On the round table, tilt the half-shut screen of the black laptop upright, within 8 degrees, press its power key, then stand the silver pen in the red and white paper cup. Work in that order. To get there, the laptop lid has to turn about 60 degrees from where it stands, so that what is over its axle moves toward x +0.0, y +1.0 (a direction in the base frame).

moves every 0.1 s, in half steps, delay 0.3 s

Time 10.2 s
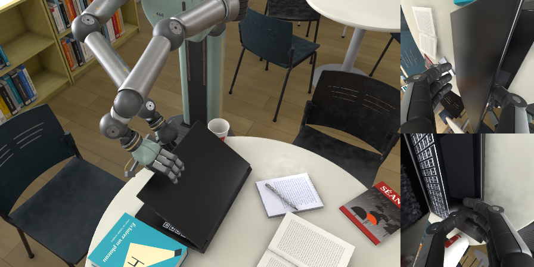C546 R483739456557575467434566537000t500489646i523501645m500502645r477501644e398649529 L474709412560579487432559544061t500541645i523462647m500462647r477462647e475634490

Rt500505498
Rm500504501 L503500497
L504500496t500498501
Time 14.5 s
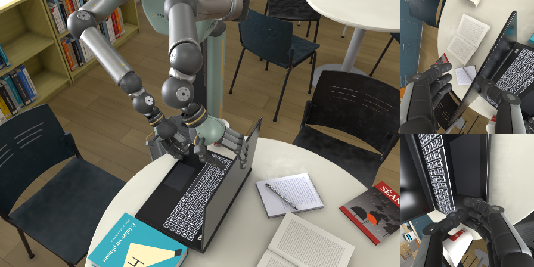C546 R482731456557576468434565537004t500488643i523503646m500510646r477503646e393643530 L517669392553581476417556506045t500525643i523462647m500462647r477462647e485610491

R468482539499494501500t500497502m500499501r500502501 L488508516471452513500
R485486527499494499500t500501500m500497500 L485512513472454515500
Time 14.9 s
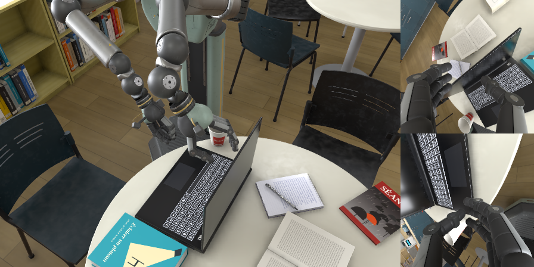C546 R469723468552579467434562542006t500487644i523503646m500511647r477503646e381632537 L511666398556579477419548465057t500537645i523462647m500462647r477462647e480607496

R500500503t500503500m500497500 L477538501471456519500
Rt500504500m500498500 L476546496471456522500
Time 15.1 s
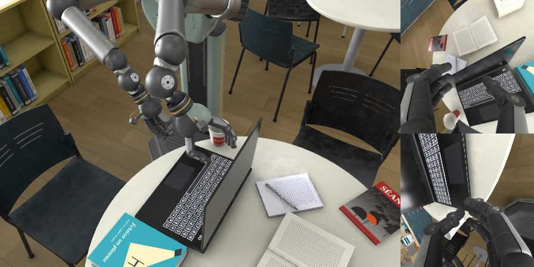C546 R468721470553578468433562540006t500486645i523504647m500510647r477503646e378631539 L509667399556580479425539447059t500539645i523462647m500462647r477462647e480605497

Rt500504500m500498500 L474554492469458523500
Rt500504500 L474560489469460523500
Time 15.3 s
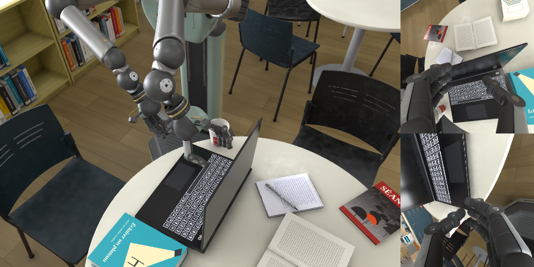C546 R467721471553578468433562540002t500488645i523504647m500507647r477503646e377631539 L507670399554582480433527431059t500539645i523462647m500462647r477462647e480605497

Rt500511494i500494497m500492496r500494497 L471566484467462523500
Rt500521487i500488494m500486493r500489494 L470572480464464524500
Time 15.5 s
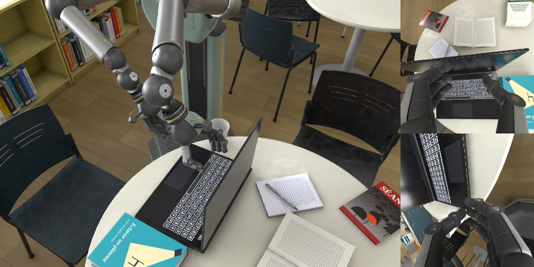C546 R467721471553578468433562540000t500490645i523504647m500506647r477503646e377631539 L504675398551584480444514418059t500539645i523462647m500462647r477462647e480605496

Rt500516491i500492496m500488495r500492496 L465580475462464522500e486550486
Rt500507496i500499500m500492497r500499500 L462580470462466522500e483564486
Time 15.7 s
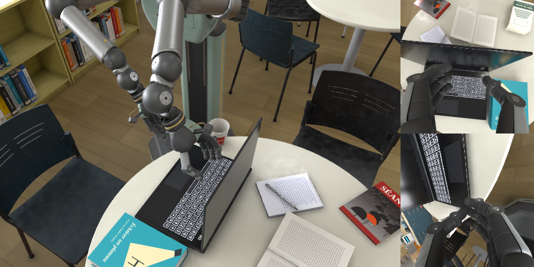C546 R467721471553578468433562540000t500491645i523504647m500506648r477503646e377631539 L501682397547586478457500410059t500539645i523462647m500462647r477462647e480607496

Rt500499500i500506503m500495498r500506503 L461586466461468521500e481574488
Rt500496501i500507503m500496498r500507503 L462584464461472518500e484578488
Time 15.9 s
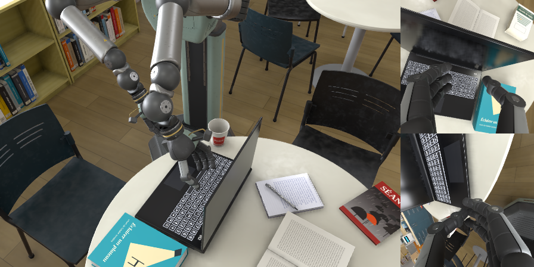C546 R467721471553578468433562540000t500495643i523499644m500507647r477498644e377631539 L498690394543586473471484405059t500539645i523462647m500462647r477462647e480609495

Ri500505502 L464576466462476514500e488576489
Rm500497499 L468566470468478511500e494580489
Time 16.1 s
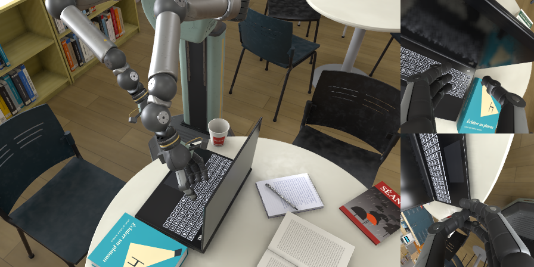C546 R467721471553578468433562540000t500496642i523495643m500508648r477495642e377631539 L493699391540585467486470406059t500539645i523462647m500462647r477462647e478616494

Rr500501501 L477546478476484508500
L486528486485492505500
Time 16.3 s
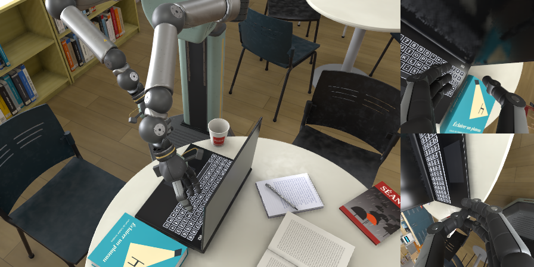C546 R467721471553578468433562540000t500493643i523500645m500507647r477500645e377631539 L489709386538583459499456410059t500539645i523462647m500462647r477462647e476623493

Rt500501500m500497499 L494510494490496502500
hold
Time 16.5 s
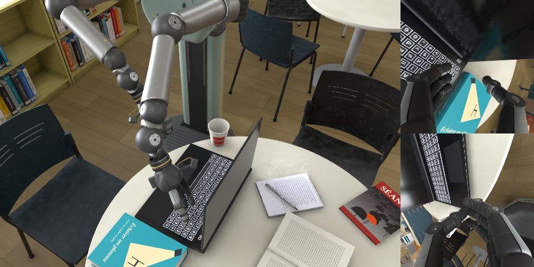C546 R467721471553578468433562540000t500492644i523502646m500507647r477502645e377631539 L486716383539579453509446417059t500539645i523462647m500462647r477462647e475631492

L500498503
hold
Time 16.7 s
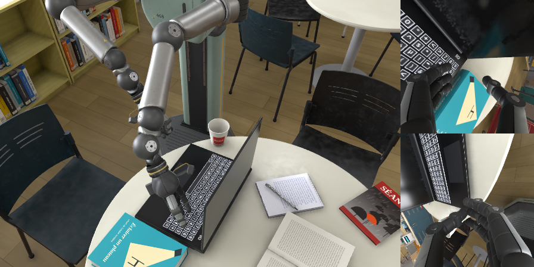C546 R467721471553578468433562540000t500491644i523502646m500506647r477502646e377631539 L484720381539577450513441420059t500539645i523462647m500462647r477462647e474636491

Rm500497499
Rt500502499 Lt500490503i500504502m500504502r500504502
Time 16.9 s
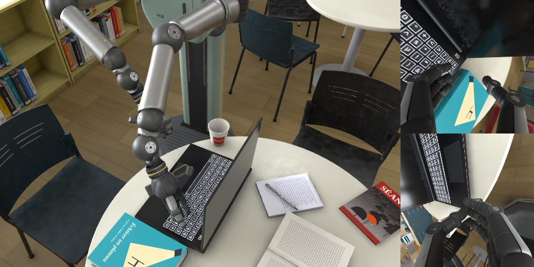C546 R467721471553578468433562540000t500491644i523502646m500506647r477502646e377631539 L484721380540576448514439422059t500539645i523462647m500462647r477462647e474637491

Lt500467504i500512506m500512506r500512506
Lt500445498i500522508m500522508r500522508
Rt500502500m500496499 Lt500433483i500524506m500524506r500524506
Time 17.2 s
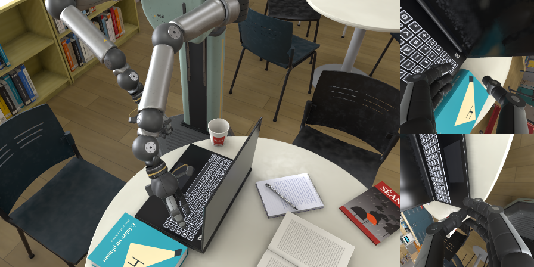C546 R467721471553578468433562540000t500491644i523502646m500506647r477502646e377631539 L484721380540576448514439422059t500539645i523462647m500462647r477462647e474637491

Lt500447480i500517502m500517502r500517502
Lt500468483i500509500r500509500
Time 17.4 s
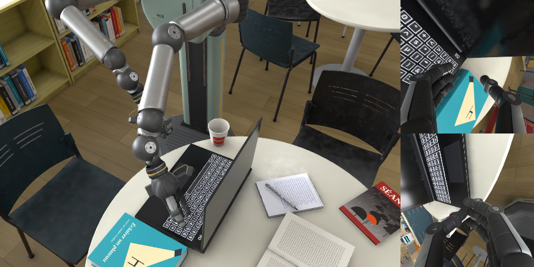C546 R467721471553578468433562540000t500492644i523502646m500506647r477502646e377631539 L484721380540576448514439422047t500530648i523466650m500466650r477466650e474637491

Lt500483490i500507499r500507499
Lt500493494i500507497m500518496r500507497
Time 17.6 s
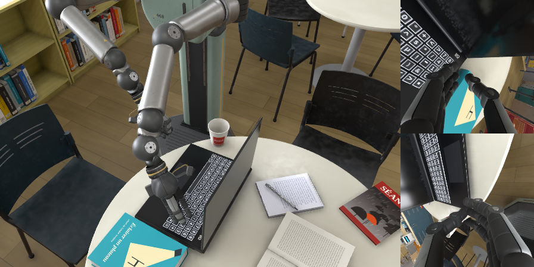C546 R467721471553578468433562540000t500492644i523502646m500506647r477502646e377631539 L484721380540576448514439422000t500494648i523479656m500479656r477479656e474637491

Lt500500497i500508485m500528483r500508485
Lt500511499i500503467m500522466r500503467
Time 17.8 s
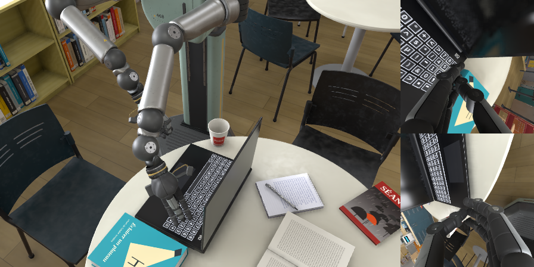C546 R467721471553578468433562540000t500492644i523502646m500506648r477502646e377631539 L484721380540576448514439422000t500481644i523487656m500471657r477487656e474637491

Lt500518500i500494460m500516458r500494460
Lt500518501i500490470m500513461r500490470
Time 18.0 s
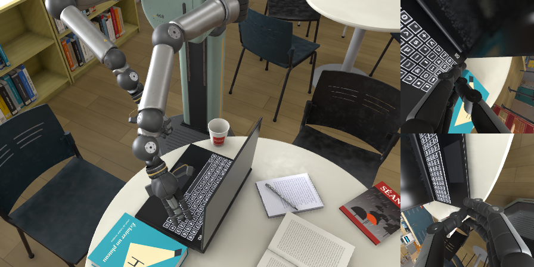C546 R467721471553578468433562540000t500492644i523502646m500506648r477502646e377631539 L484721380540576448514439422000t500481644i523491655m500471657r477491655e474637491

Lm500510475
Lt500507501i500495495r500495495
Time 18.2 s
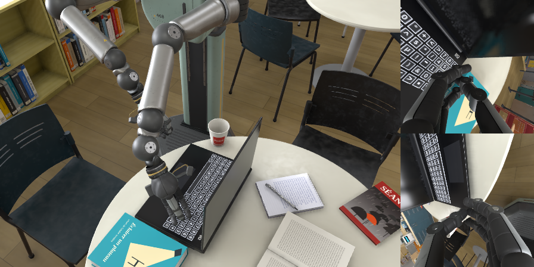C546 R467721471553578468433562540000t500492644i523502646m500506648r477502646e377631539 L484721380540576448514439422000t500483643i523500639m500475649r477500639e474637491

Lm500499496
L503500503t500501501m500501496
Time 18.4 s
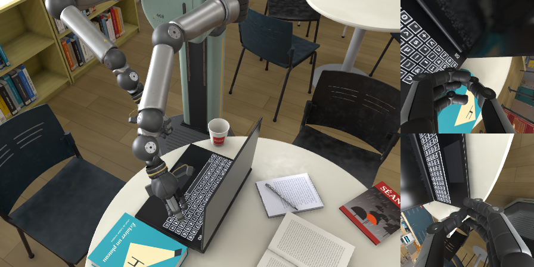C546 R467721471553578468433562540000t500492644i523502646m500506648r477502646e377631539 L484721380540576448514439422000t500495643i523494613m500487620r477494613e474637491

L516512498
L531528494m500501498
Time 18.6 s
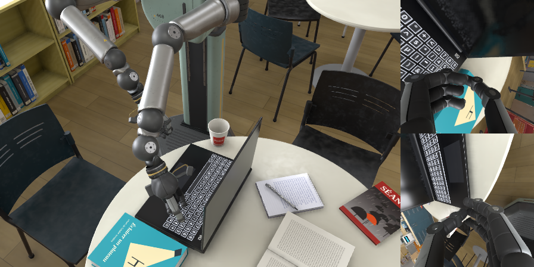C546 R467721471553578468433562540000t500492644i523502646m500506648r477502646e377631539 L484721380540576448514439422000t500500644i523490609m500486613r477490609e474637491

L542544490t500499500m500501499
L548550490
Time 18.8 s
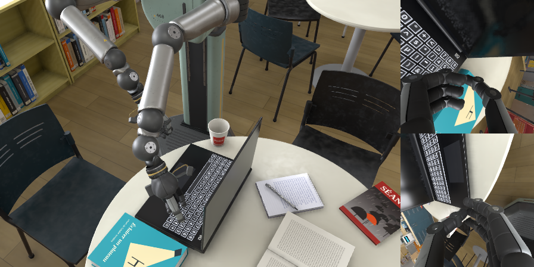C546 R467721471553578468433562540000t500492644i523502646m500506648r477502646e377631539 L484721380540576448514439422000t500502644i523489608m500487610r477489608e474637491

L542544490
L531536494500502500500t500499501m500501499
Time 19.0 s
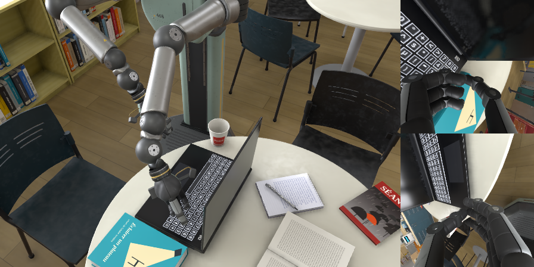C546 R467721471553578468433562540000t500492644i523502646m500506648r477502646e377631539 L487724379540576448514439422000t500501644i523489608m500487609r477489608e476639490

L521530498
L508522500m500501500
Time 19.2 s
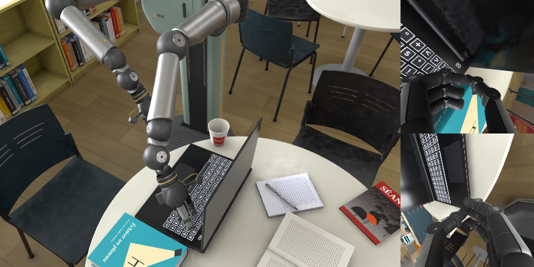C546 R467721471553578468433562540000t500492644i523502646m500506648r477502646e377631539 L492730378540576449514440422000t500501644i523489608m500488609r477489608e478643488

L503522503
L501520501
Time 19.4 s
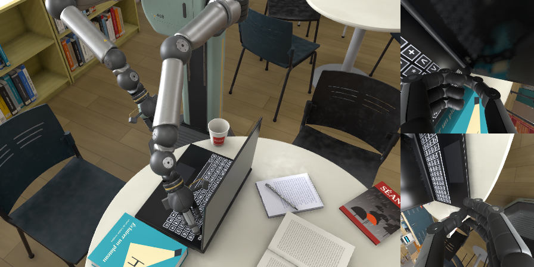C546 R467721471553578468433562540000t500492644i523502646m500506648r477502646e377631539 L496734377540576449513440421000t500501645i523489608m500488609r477489608e481646486

L503520503
L503520503
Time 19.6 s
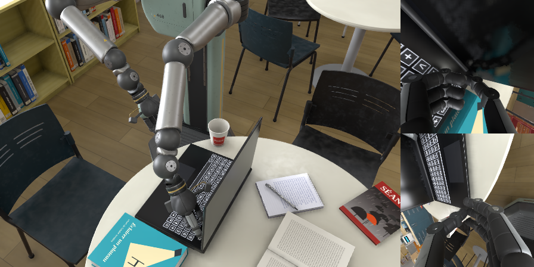C546 R467721471553578468433562540000t500492644i523502646m500506648r477502646e377631539 L497737376540576448513440421000t500500645i523489608m500488608r477489608e482648486

L503520503
hold
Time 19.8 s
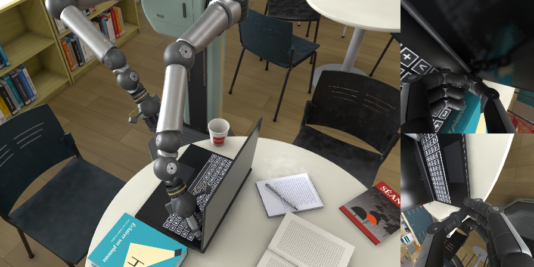C546 R467721471553578468433562540000t500492644i523502646m500506648r477502646e377631539 L497739376540576448513439422000t500500645i523489608m500489608r477489608e483650485

L503520503t500499500
hold
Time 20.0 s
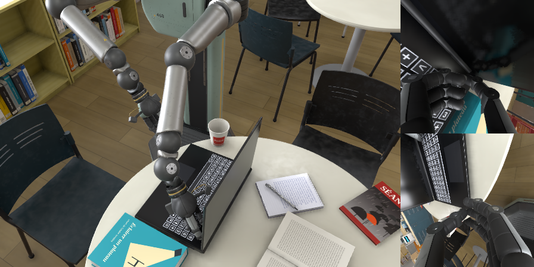C546 R467720472553578468433562539000t500492644i523502646m500506648r477502646e377631539 L497739376540575447513439422000t500500645i523489608m500489608r477489608e483651485

L502516504
L502498504
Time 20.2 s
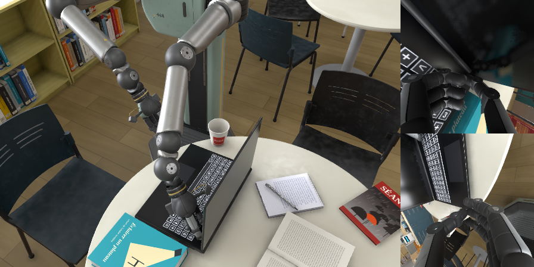C546 R467721472553578468433562540000t500492644i523502646m500506648r477502646e378631539 L497739376540575447513438422000t500500645i523489608m500489608r477489608e484652485

L496476507e489486506
L479448510
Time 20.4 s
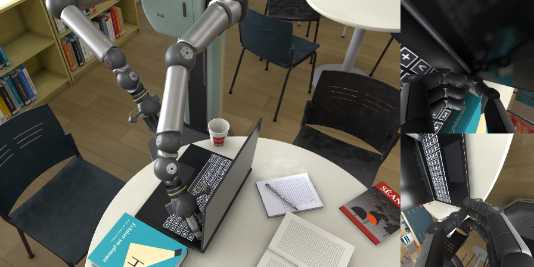C546 R467721471553578468433562540000t500492644i523502646m500506648r477502646e378631539 L497739376540575447513438422000t500501645i523489608m500489608r477489608e484652485

L461428515
L452428521
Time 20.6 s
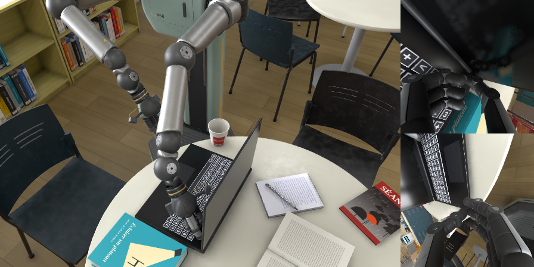C546 R467721471553578468433562540000t500492644i523502646m500506648r477502646e378631539 L497739376540576448513439422000t500501645i523489608m500489608r477489608e483651485

L451438520
L462456514
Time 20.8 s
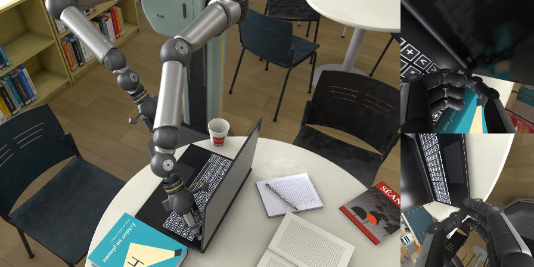C546 R467721471553578468433562540000t500492644i523502646m500506648r477502646e377631539 L494733377539576448513440421000t500500645i523489608m500489608r477489608e480647487

L478472509
L489486506
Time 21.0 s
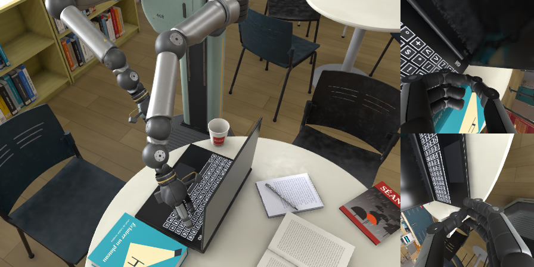C546 R467721471553578468433562540000t500492644i523502646m500506648r477502646e377631539 L488725379539576448513439421000t500500645i523489608m500489608r477489608e476642489

L496494504
hold
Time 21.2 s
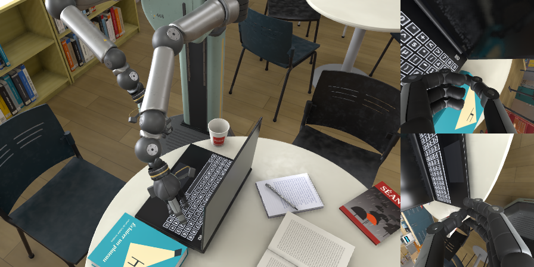C546 R467721471553578468433562540000t500492644i523502646m500506648r477502646e377631539 L485722380540576448513440421000t500500645i523489608m500489608r477489608e474639491

hold
hold
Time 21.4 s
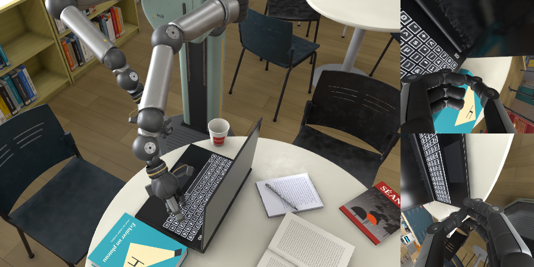C546 R467721471553578468433562540000t500492644i523502646m500506648r477502646e377631539 L484721380540576448513440421000t500500645i523489608m500489608r477489608e474638492

hold
L500498506
L499496507
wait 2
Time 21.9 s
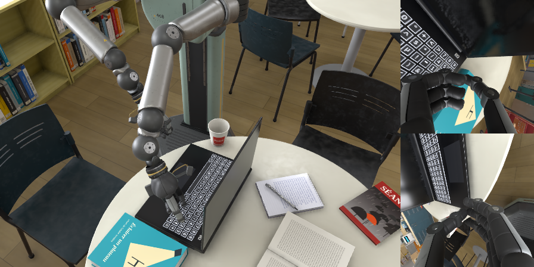C546 R467721471553578468433562540000t500492644i523502646m500506648r477502646e377631539 L484720380540576448513440421000t500500645i523489608m500489608r477489608e474638492

hold
Lt500502500i500500502m500500501r500500502
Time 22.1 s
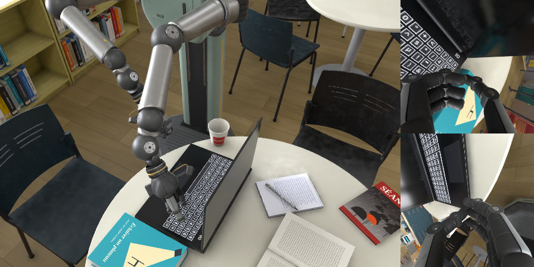C546 R467721471553578468433562540000t500492644i523502646m500506648r477502646e377631539 L484720381540576448513440421000t500500645i523489608m500489608r477489608e473638492

Lt500515505i500491518m500495515r500491518
Lt500541508i500460535m500475534r500460535
Lt500560503i500424524m500450535r500424524
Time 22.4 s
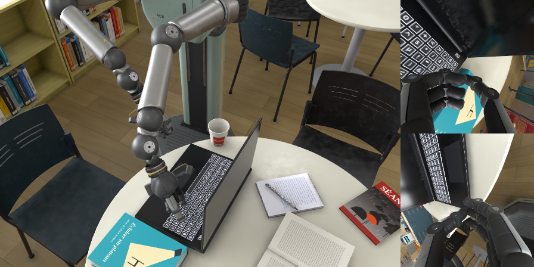C546 R467721471553578468433562540000t500492644i523502646m500506648r477502646e377631539 L483720381540576448513440421000t500500645i523489608m500489609r477489608e473638492

Lt500558497i500427505m500449521r500426505
Lt500543492i500451488m500466505r500451487
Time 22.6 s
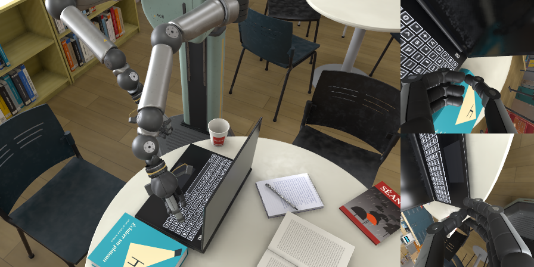C546 R467721471553578468433562540000t500492644i523502646m500506648r477502646e377631539 L483720381540576448513440421003t500507648i523484621m500486619r477484621e473638492

Li500478487m500482498r500479487
Li500491492r500494495
